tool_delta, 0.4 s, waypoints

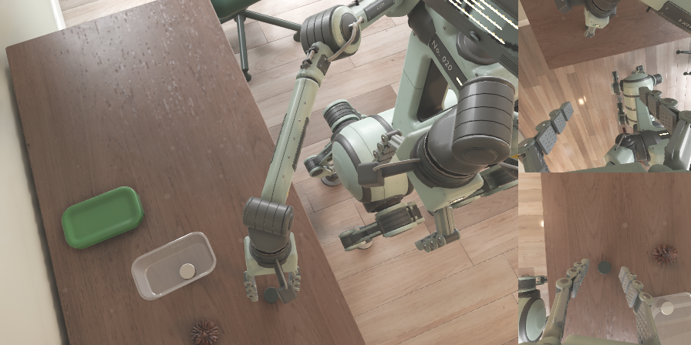R 16 844 84, 4 94 -34, -99 0 -10, 60. L 194 584 179, 0 100 0, -37 0 93, 116. Camera 914, -1 93 36, 100 1 0

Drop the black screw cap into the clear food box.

R486503533500500500500 L500500500
